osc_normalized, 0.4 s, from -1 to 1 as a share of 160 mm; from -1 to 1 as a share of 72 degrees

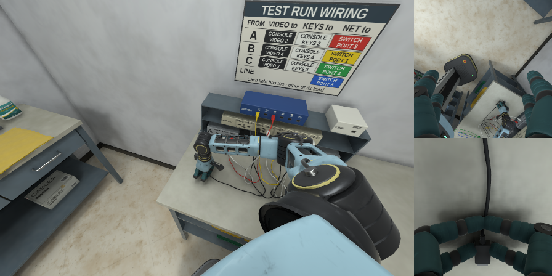R 434 -291 -5, -3 -1 -100, -37 93 0, 0, tips 19 -5 109, 19 7 109, -19 14 108, -19 -15 108. L 500 277 574, 0 0 -100, 91 -43 0, 112, tips 19 66 131, 19 -66 131, -19 -66 131, -19 66 131. Base. Head -38 45. Camera 118 -51 646, 56 -44 -71, -62 -79 0

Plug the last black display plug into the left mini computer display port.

[0.025, -0.044, 0.353, 0.000, -0.001, -0.034, 1.00, 0.000, 0.000, 0.000, 0.000, 0.000, 0.000, 0.000, 0.000, 0.000, 0.000, 0.000, 0.000, 0.000, 0.000, 0.000, 0.000, 0.000, 0.000, -1.00, 0.000, 0.000, 0.000, 0.000, 0.000, 0.000, 0.000, 0.000, 0.000, 0.000, 0.000, 0.000, 0.000, 0.000, 0.000, 0.000, 0.000]
